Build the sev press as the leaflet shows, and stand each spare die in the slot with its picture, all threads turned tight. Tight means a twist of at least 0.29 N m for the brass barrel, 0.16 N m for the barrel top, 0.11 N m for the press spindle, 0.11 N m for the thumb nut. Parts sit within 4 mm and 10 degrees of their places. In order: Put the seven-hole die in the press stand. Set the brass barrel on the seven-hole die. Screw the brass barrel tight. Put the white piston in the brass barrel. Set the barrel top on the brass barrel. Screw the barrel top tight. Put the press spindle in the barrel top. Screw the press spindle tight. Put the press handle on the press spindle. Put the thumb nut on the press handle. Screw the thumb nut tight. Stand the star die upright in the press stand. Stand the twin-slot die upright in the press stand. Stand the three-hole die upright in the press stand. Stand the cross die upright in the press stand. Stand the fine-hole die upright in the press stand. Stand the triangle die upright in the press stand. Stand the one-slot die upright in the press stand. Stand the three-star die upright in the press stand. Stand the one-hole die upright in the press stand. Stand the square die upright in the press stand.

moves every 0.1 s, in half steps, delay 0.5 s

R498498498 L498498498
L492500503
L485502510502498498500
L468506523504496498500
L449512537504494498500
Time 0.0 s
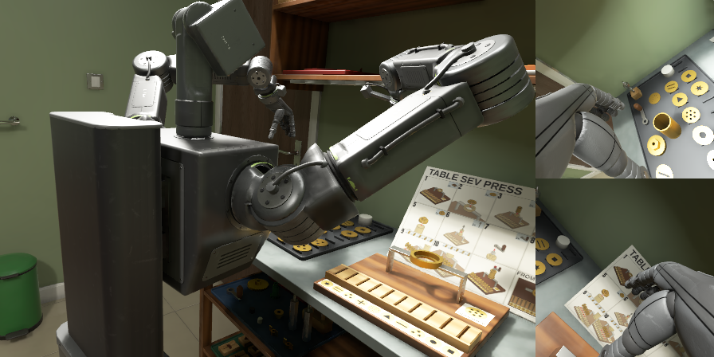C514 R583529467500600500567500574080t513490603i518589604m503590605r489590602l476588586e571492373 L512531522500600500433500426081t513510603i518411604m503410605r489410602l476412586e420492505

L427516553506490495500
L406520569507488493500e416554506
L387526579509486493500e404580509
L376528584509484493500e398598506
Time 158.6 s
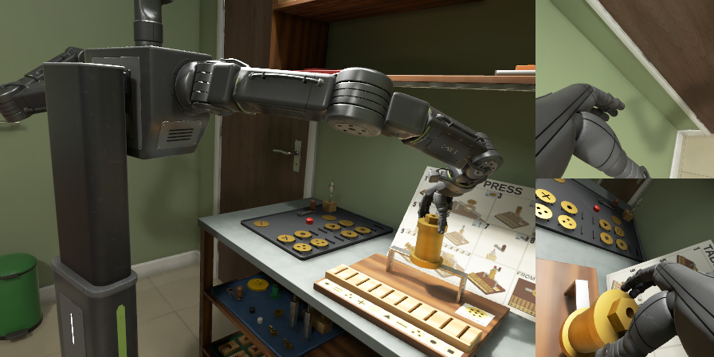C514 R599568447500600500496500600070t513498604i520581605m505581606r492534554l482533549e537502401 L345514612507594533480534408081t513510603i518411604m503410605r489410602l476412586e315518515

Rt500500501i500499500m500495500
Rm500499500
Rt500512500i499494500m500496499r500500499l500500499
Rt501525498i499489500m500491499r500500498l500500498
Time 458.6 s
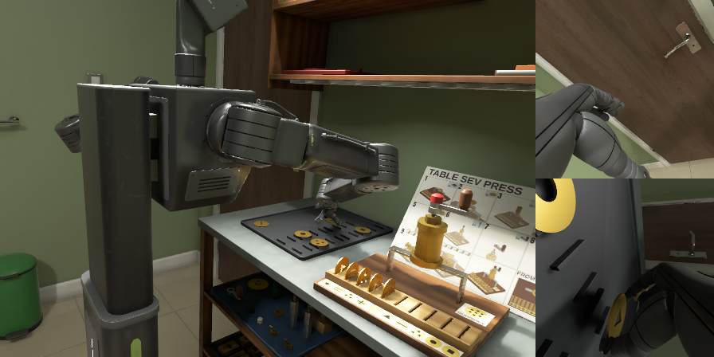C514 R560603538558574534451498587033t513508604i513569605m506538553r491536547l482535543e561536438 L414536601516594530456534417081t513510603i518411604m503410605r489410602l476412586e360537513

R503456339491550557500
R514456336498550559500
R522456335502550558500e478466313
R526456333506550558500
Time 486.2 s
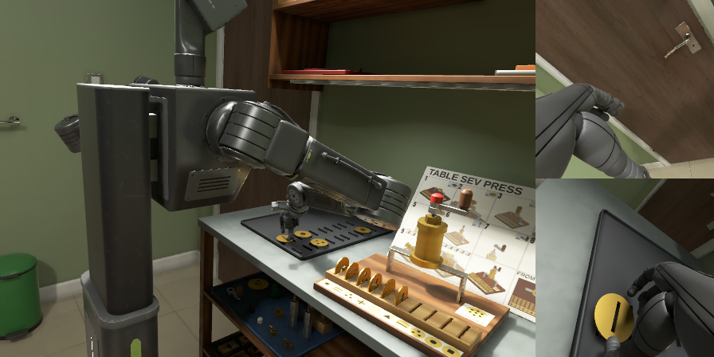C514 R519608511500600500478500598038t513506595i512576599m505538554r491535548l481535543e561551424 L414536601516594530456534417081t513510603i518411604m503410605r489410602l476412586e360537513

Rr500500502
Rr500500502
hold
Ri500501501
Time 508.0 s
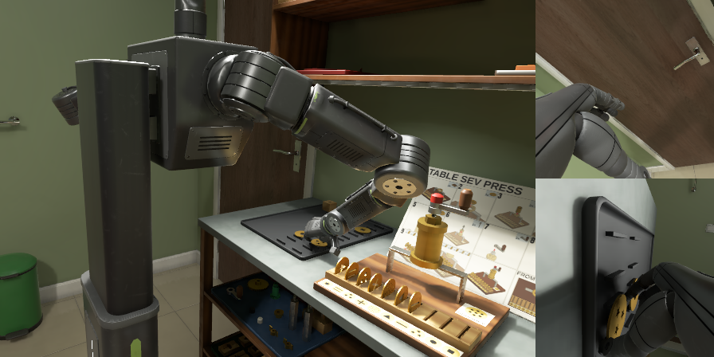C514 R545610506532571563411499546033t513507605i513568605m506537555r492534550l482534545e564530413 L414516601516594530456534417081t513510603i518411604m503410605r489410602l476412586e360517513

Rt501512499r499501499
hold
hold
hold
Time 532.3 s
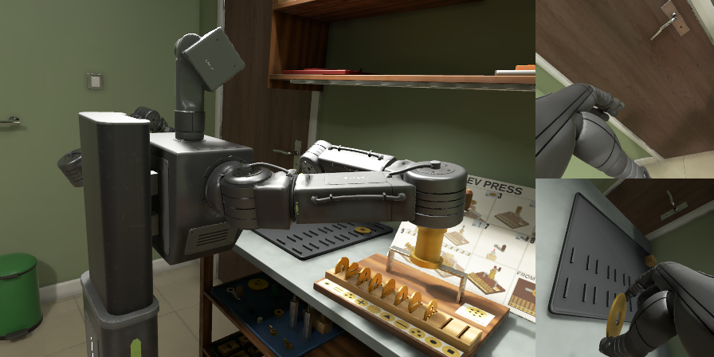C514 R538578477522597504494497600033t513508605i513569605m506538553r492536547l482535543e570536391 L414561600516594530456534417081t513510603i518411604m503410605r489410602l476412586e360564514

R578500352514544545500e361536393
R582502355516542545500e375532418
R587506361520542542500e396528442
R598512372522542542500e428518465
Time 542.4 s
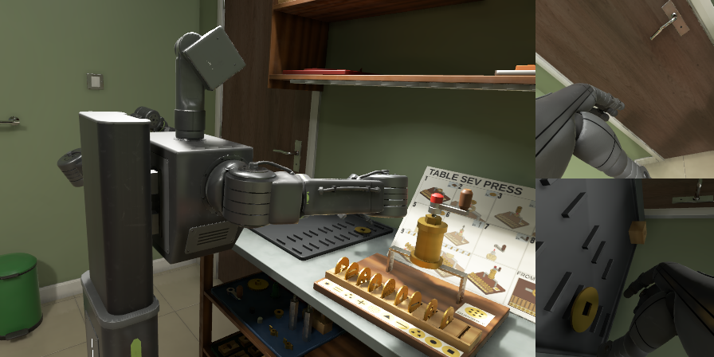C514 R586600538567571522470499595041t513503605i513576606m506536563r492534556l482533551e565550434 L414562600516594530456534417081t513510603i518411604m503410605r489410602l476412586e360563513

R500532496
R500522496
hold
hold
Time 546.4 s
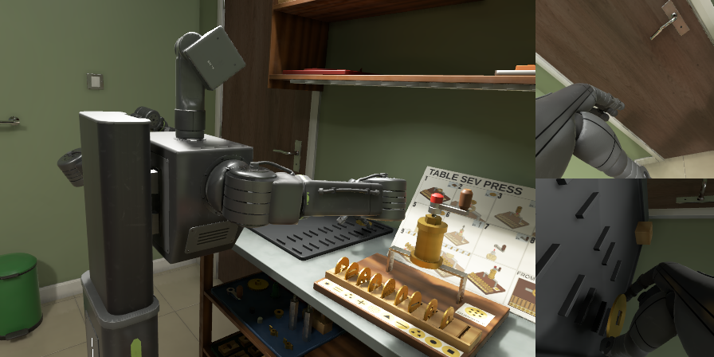C514 R586603538567571522470499595032t512508605i513570605m506537553r491536547l482535543e565552435 L414562600516594530456534417081t513510603i518411604m503410605r489410602l476412586e360563513

R436470359494530543500
R436472356494532543500e511480388
R438474353494532545500e505478381
R443474351494530545500
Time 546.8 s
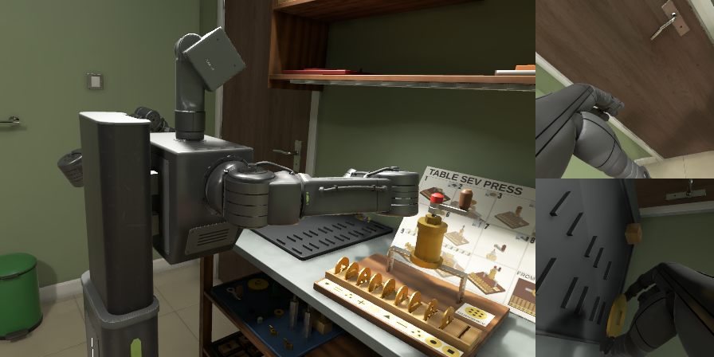C514 R582595528562577517477497597032t512508605i513570605m506537553r491536547l482535543e568547428 L414562601516594530456534417081t513510603i518411604m503410605r489410602l476412586e360564513

R457478347496530545500
R471480344500530544500
R489482340502532544500
R502484337504532546500
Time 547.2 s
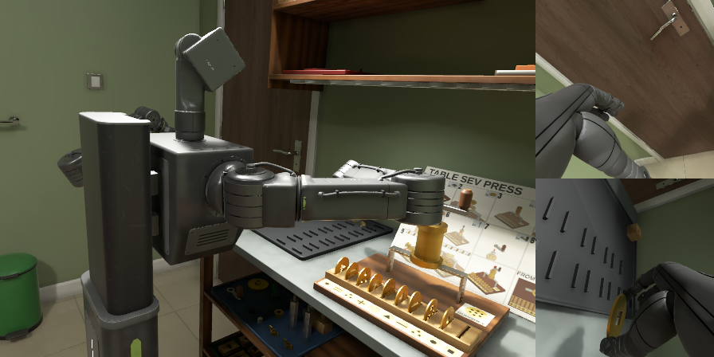C514 R571590506544590506494496600032t512508605i513570605m506537553r491536547l482535543e571543410 L414561600516594530456534417081t513510603i518411604m503410605r489410602l476412586e360564514

R512484336506532546500
R516486334510532543500
R518486333512532543500
R518486333514530541500
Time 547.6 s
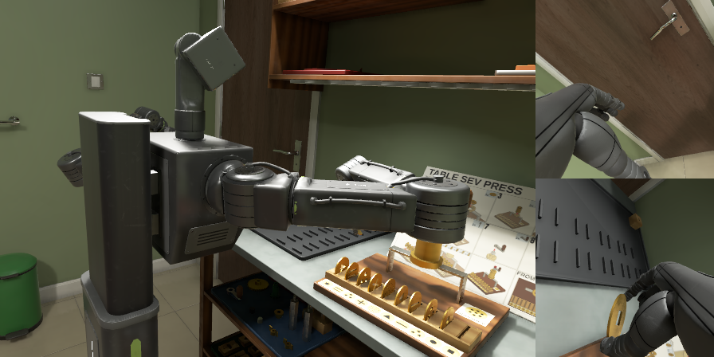C514 R564587481521598500512497599032t512508605i513570605m506537553r491536547l482535543e569542387 L414562600516594530456534417081t513510603i518411604m503410605r489410602l476412586e360563513

R518484333516530541500e350520382
R520486333518532540500e352522402
R525488339520532540500e366528429
R538492348522532538500
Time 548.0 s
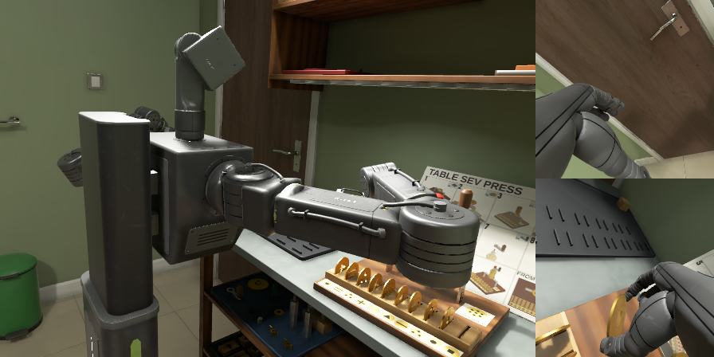C514 R565585454497600503531498595032t512508604i513570605m506537553r491536547l482535543e557544359 L414561600516594530456534417081t513510603i518411604m503410605r489410602l476412586e360563514

R559496366524530538500
R583502385526530536500
R612510409525530534500
R628520429525530532500t502512499
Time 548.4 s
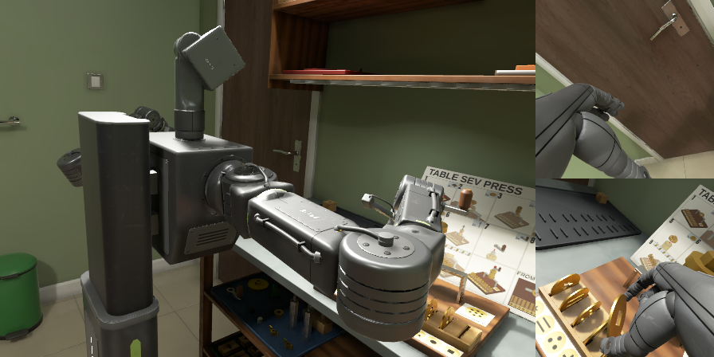C514 R567582427476596515548498588032t512508604i513570605m506537553r491536547l482535543e533547337 L414561600516594530456534417081t513510603i518411604m503410605r489410602l476412586e360563514

R623532446523528526500
R605544460518524520500
R572554473511516513500 L500500500
R543558484505510508500
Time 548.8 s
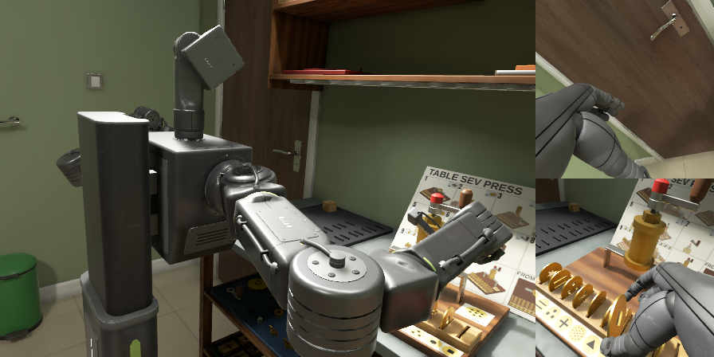C514 R577581406460585534562498578032t512508604i513570605m506537553r491536547l482535543e520550331 L414561600516594530456534417081t513510603i518411604m503410605r489410602l476412586e360563513

R521550490502506504500
R510538495
hold
R500510500
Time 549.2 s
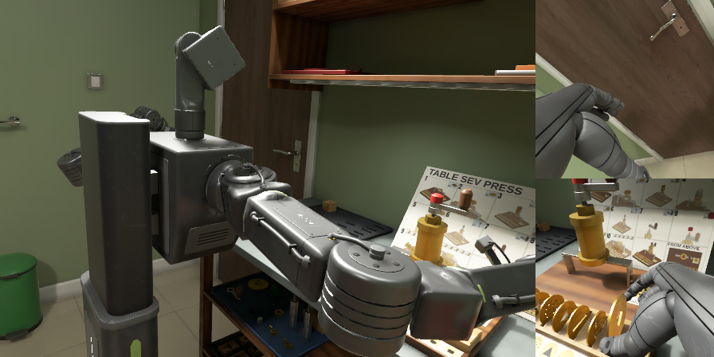C514 R596586398454573550573499568032t513508605i513570605m506537553r491536547l482535543e529550335 L414561600516594530456534417081t513510603i518411604m503410605r489410602l476412586e360563513

hold
hold
hold
hold
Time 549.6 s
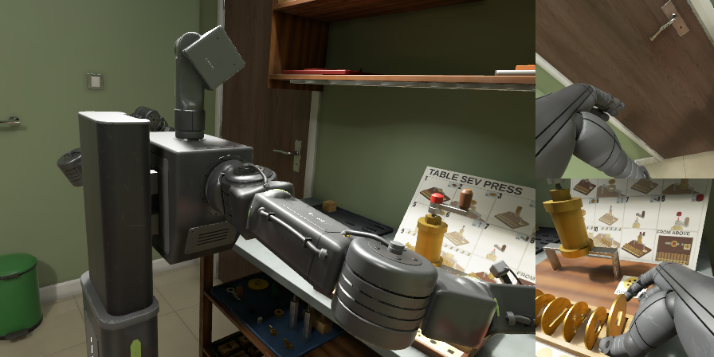C514 R600594396454571553575500566032t513508605i513570605m506537553r491536547l482535543e534550338 L414561600516594530456534417081t513510603i518411604m503410605r489410602l476412586e360563513

Rt500512499
R498500500
R498500502
hold
R498498502
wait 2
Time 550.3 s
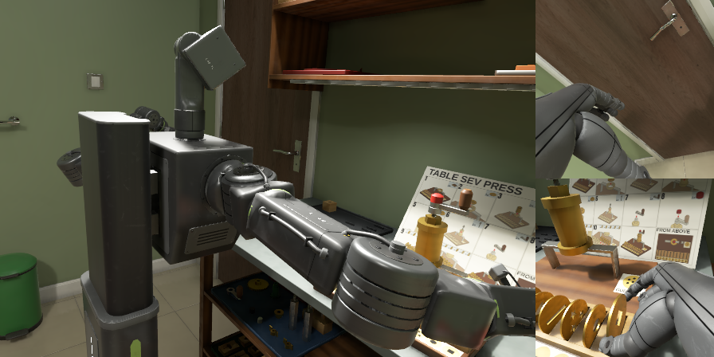C514 R600595396454571553575500566032t513508605i513570605m506537553r491536547l482535543e534550338 L414561600516594530456534417081t513510603i518411604m503410605r489410602l476412586e360563513

hold
R498504500
R498508500
R498512500
R498514500502500502500
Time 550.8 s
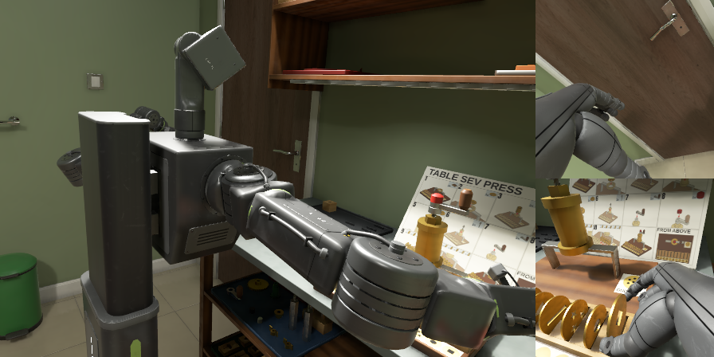C514 R599595397454571553576500566032t513508605i513570605m506537553r491536547l482535543e534550338 L414561600516594530456534417081t513510603i518411604m503410605r489410602l476412586e360563513

R500520500
R500524500
R500524498
R500518500
hold
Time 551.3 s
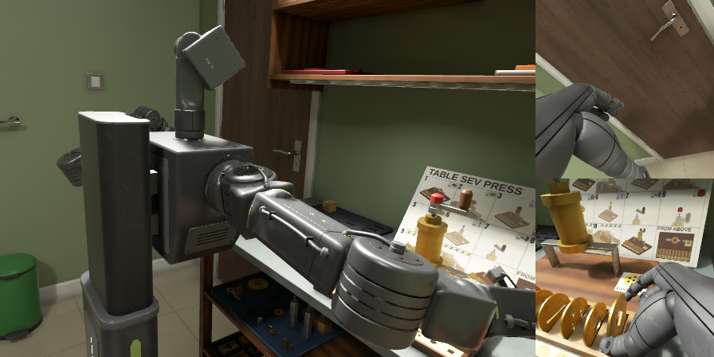C514 R599596397454571553575500566032t513508605i513570605m506537553r491536547l482535543e534550338 L414561600516594530456534417081t513510603i518411604m503410605r489410602l476412586e360563513

R498504500
hold
hold
hold
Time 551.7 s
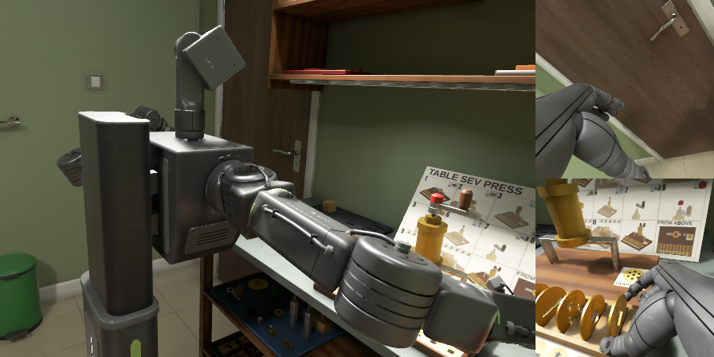C514 R599600397453570554575500566032t513508605i513570605m506537553r491536547l482535543e535550339 L414561600516594530456534417081t513510603i518411604m503410605r489410602l476412586e360563513

Rt500509499i501491499
Rt500503500i500497500
Rt500499500i500501500
R500498500t500499500i500501500
R500488500t500498500i500502500e496508498
R500476500t500498500i500502500
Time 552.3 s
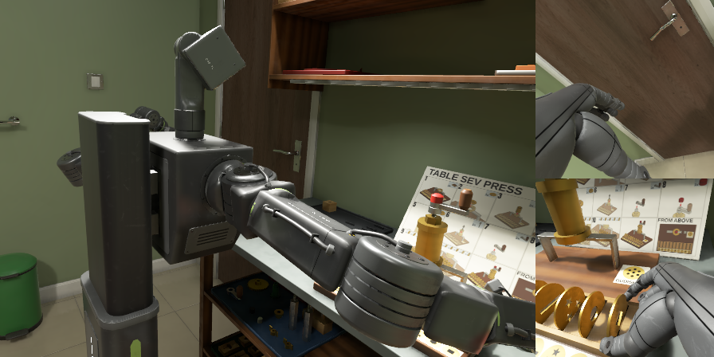C514 R599601397453570554576500566032t513508605i513570605m506537553r491536547l482535543e535550339 L414561600516594530456534417081t513510603i518411604m503410605r489410602l476412586e360563513

R500452500t500495500i500505500m500500501r500499501l500500501
R498432500t500496500m500499505r500500503l500499503
R498416500m500500505r500499504
R498412500m500500505r501497504l501499504
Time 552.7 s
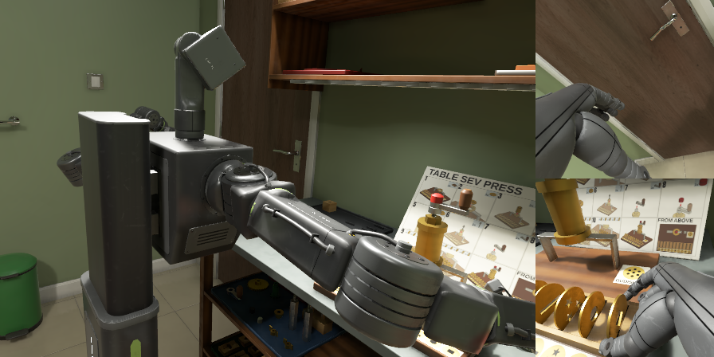C514 R599601397453570554576500566035t512507604i513571605m506537553r491536547l482535543e535550339 L414561600516594530456534417081t513510603i518411604m503410605r489410602l476412586e360563513

R500424500m500500505r500498504
R500442498r500499504l500500502
R500466500l500500501
Rl500500501
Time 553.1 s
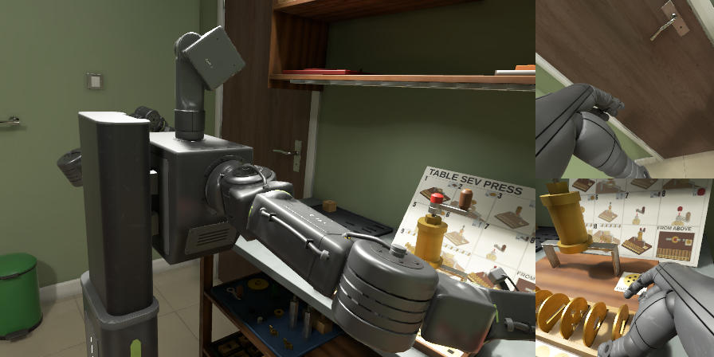C514 R599595397453570554576500566041t512503604i513576605m506537555r491536548l481535544e534551338 L414561600516594530456534417081t513510603i518411604m503410605r489410602l476412586e360563514

Rr500500501
R498498500
Rl501500501
hold
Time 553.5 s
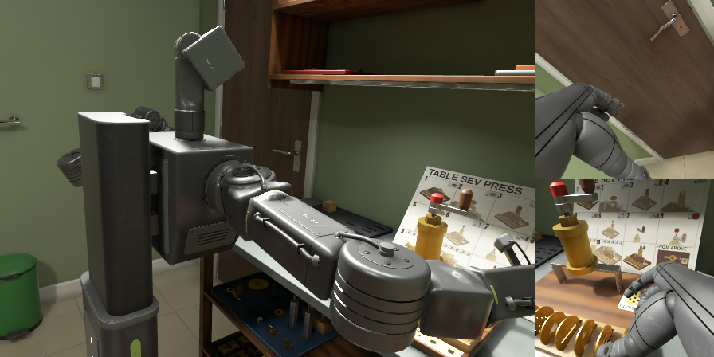C514 R599582397454570554576500565042t512502604i513577605m506536561r491534553l482534548e532550337 L414561600516594530456534417081t513510603i518411604m503410605r489410602l476412586e360563514

R498494498t500494500i500506500
R498486496t500489499i500511499l500499501
R495470490t500489499i500511499
R492450485
R490434481
R488426479
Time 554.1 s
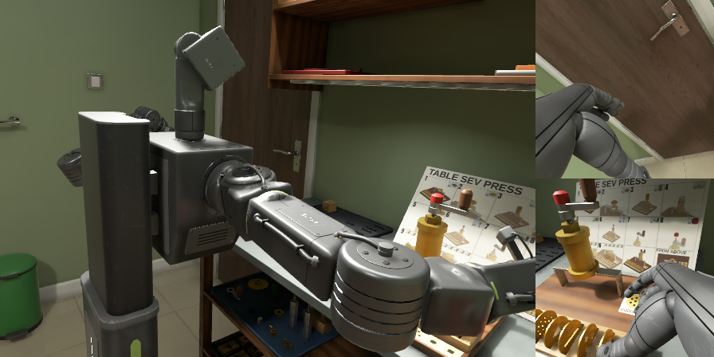C514 R599580397453570554576500566042t512502604i513577605m506536562r491534555l482533550e532550337 L414561600516594530456534417081t513510603i518411604m503410605r489410602l476412586e360563514

R488432481
R490448485
R495466490
R498482496
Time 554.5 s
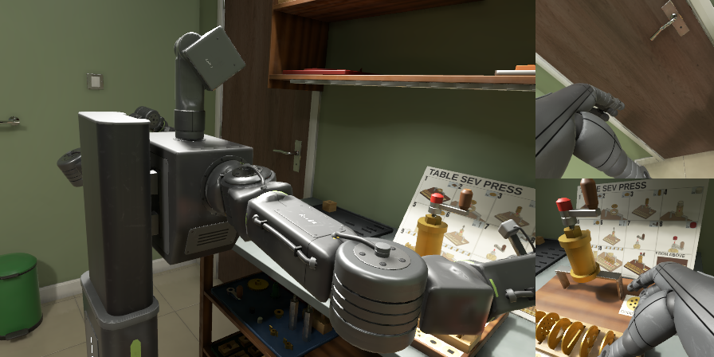C514 R599576396453570554576500565059t512490603i512588604m506537562r491534555l482533550e531550336 L414561600516594530456534417081t513510603i518411604m503410605r489410602l476412586e360563514

hold
hold
hold
hold
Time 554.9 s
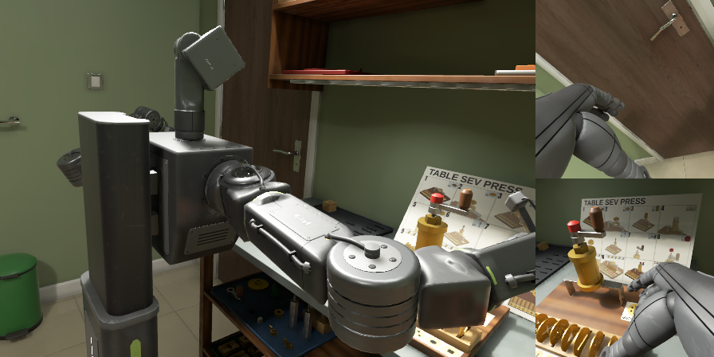C514 R597565392454570554576500565060t512489603i513588604m506537562r491534555l482533550e530549336 L414561600516594530456534417081t513510603i518411604m503410605r489410602l476412586e360563514

hold
hold
hold
hold
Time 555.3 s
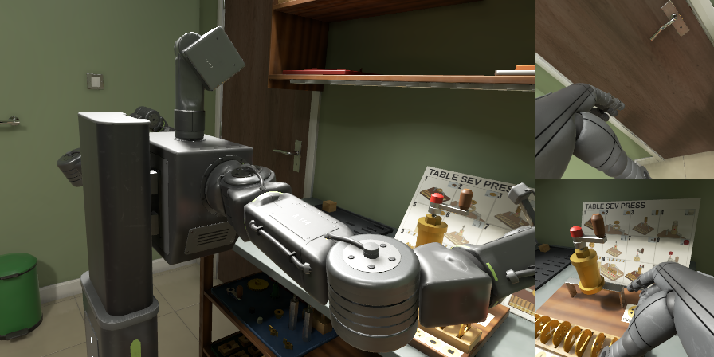C514 R597562392453570554576500566060t512489603i513588604m506537562r491534555l482533550e530549336 L414561600516594530456534417081t513510603i518411604m503410605r489410602l476412586e360563514

hold
hold
hold
hold
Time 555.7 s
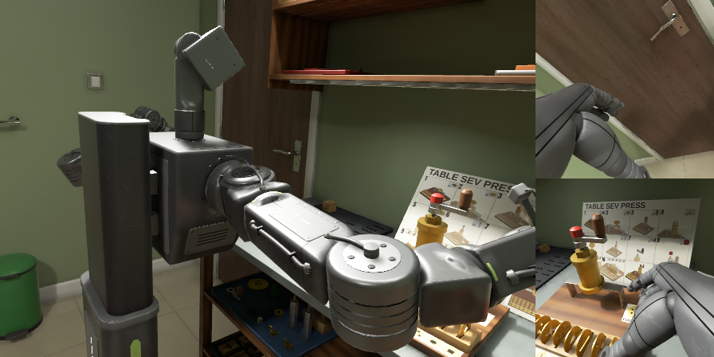C514 R597562392453570554576500566060t512489603i513588604m506537562r491534555l482533550e530549336 L414561600516594530456534417081t513510603i518411604m503410605r489410602l476412586e360563514

hold
hold
hold
hold
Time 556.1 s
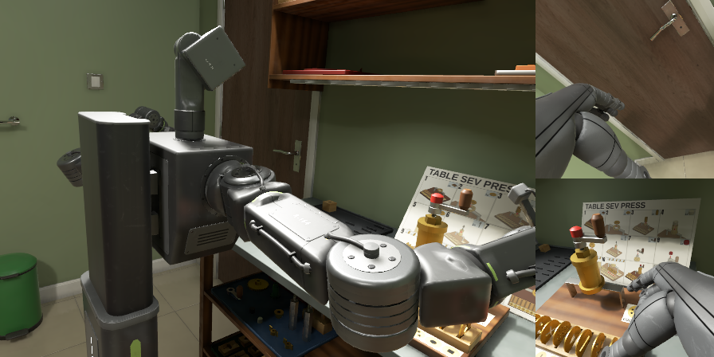C514 R597562392453570554576500566060t512489603i513588604m506537562r491534555l482533550e530549336 L414561600516594530456534417081t513510603i518411604m503410605r489410602l476412586e360563514

done
